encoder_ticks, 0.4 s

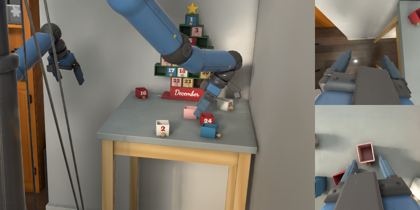R joints 26 43 40 23 -100 -125, 590 -373 790, -7 47 -88, 99 15 0, 64. L joints -9 4 114 -2 -88 4, 549 149 863, 50 -5 -87, -9 -100 0, 94. Torso joints 635. Base. Camera -852 -652 1259, 91 28 -30, 30 -95 4
2349,2542,2500,2311,914,630,64,1946,2098,3340,2027,1045,2089,94,635,0,0,2048

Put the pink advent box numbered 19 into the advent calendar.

2348,2543,2489,2310,926,627,64,1946,2098,3340,2027,1045,2090,94,635,0,0,2048
